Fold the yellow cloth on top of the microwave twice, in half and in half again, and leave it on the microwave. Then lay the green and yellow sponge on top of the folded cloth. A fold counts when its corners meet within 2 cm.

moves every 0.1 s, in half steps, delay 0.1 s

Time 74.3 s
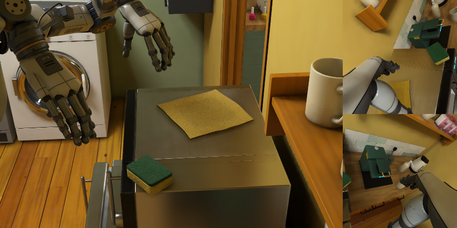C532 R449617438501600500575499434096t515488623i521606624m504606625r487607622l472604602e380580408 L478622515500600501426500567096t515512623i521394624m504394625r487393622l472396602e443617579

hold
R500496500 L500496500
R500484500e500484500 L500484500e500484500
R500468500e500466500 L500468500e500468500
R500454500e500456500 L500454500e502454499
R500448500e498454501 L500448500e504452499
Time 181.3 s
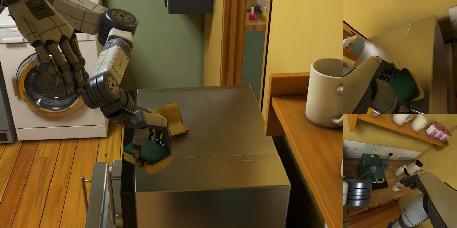C532 R449592438501600500575499434096t515488623i521606624m504606625r487607622l472604602e380555408 L484658467500600500421500439046t517488625i521426626m504427625r487430622l472430609e465603520

L514494600500524500500
L514500602500524500500t499494499
L514500600503524500500
L516502598503524500500
L513504595500522500500
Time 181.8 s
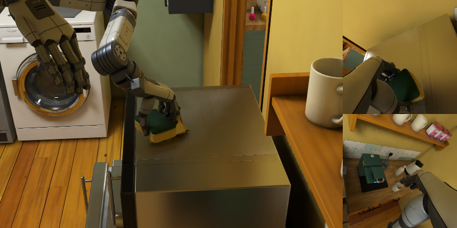C532 R449592438501600500575499434096t515488623i521606624m504606625r487607622l472604602e380555408 L488656496500600500409500459047t516489625i521426626m504427625r487430622l472430609e462592556

L512514578500518500500
L508528548502512499500
L504538520
L504538507
L501526502500500500500
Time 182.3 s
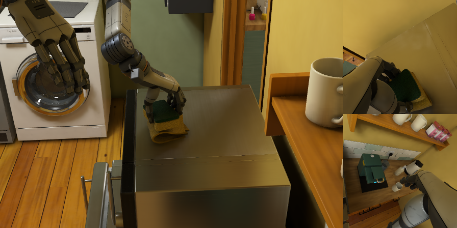C532 R449592438501600500575499434096t515488623i521606624m504606625r487607622l472604602e380555408 L490662510500600500404500470047t516489624i521426626m504427625r487430622l472430609e456589566

L500512500
L500502500
hold
hold
L500502500
L500504503
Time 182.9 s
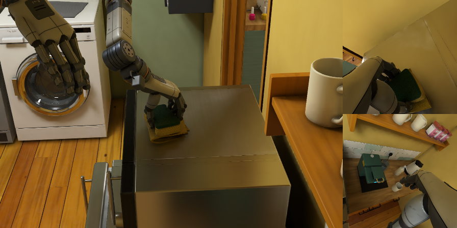C532 R449592438501600500575499434096t515488623i521606624m504606625r487607622l472604602e380555408 L490665510500600501405500470047t516489624i521426626m504427625r487430622l472430609e457589565

L499504506
L499504508
L501504507
hold
hold
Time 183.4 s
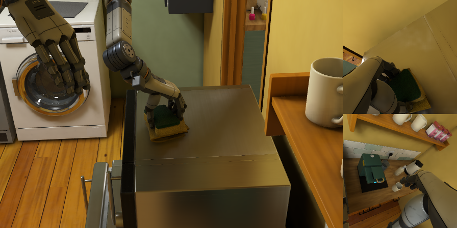C532 R449592438501600500575499434096t515488623i521606624m504606625r487607622l472604602e380555408 L490665512500600500405500470047t516489624i521426626m504427625r487430622l472430609e456589566

hold
L498490501
L498480501
L500470500
L499468498
L499478498
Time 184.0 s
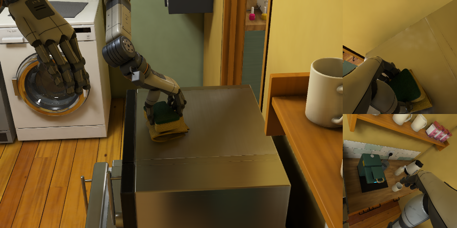C532 R449592438501600500575499434096t515488623i521606624m504606625r487607622l472604602e380555408 L490661512500600500405500470047t516489624i521426626m504427625r487430622l472430609e455587568

hold
hold
hold
L507500518
L513500538
